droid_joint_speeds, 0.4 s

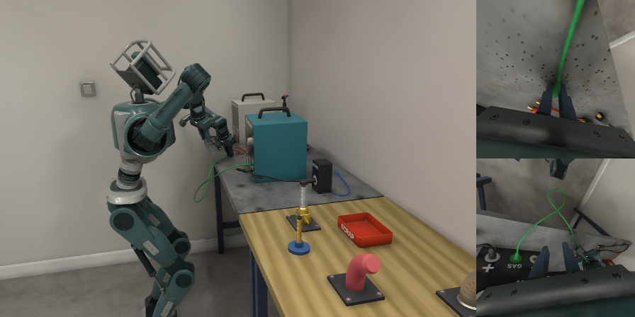R joints 140 24 -112 131 109 -46 71, 309 9 1061, 24 33 -91, -52 83 17, 26. L joints 100 49 -114 114 66 -79 110, 471 255 895, 30 26 -92, -65 76 0, 13. Torso joints 376. Base. Camera 93 -1645 1487, 21 93 -30, 97 -23 -3

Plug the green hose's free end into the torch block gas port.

[0.00, 0.01, 0.00, -0.02, 0.01, -0.02, -0.02, 0.76, 0.01, 0.00, 0.01, 0.01, 0.01, -0.01, 0.00, 1.00, 0.000, 0.000, 0.000, 0.000]
